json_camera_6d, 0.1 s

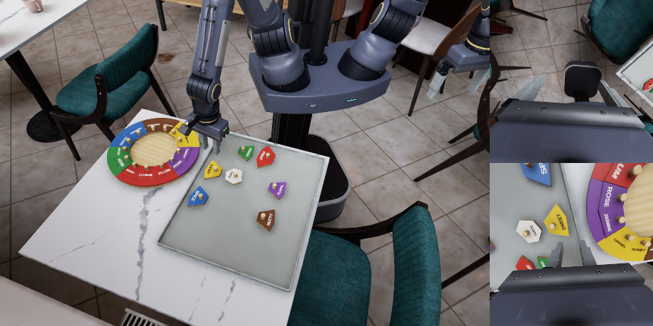R -103 -46 971, 0 64 77, -86 -39 32, 32. L 528 -185 810, 0 64 77, -98 17 -14, 110. Base. Camera 1532, 0 -64 -77
{"right": {"position": [-0.103, -0.046, 0.971], "rotation": [-0.508, 0.661, -0.552, -0.861, -0.391, 0.325], "gripper": 0.032}, "left": {"position": [0.528, -0.185, 0.810], "rotation": [0.221, 0.752, -0.621, -0.975, 0.173, -0.138], "gripper": 0.110}, "base": [0.000, 0.000, 0.000]}

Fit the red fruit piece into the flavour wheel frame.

{"right": {"position": [-0.037, -0.049, 0.973], "rotation": [-0.714, 0.538, -0.448, -0.700, -0.550, 0.455], "gripper": 0.032}, "left": {"position": [0.528, -0.185, 0.810], "rotation": [0.221, 0.751, -0.622, -0.975, 0.172, -0.138], "gripper": 0.110}, "base": [0.000, 0.000, 0.000]}
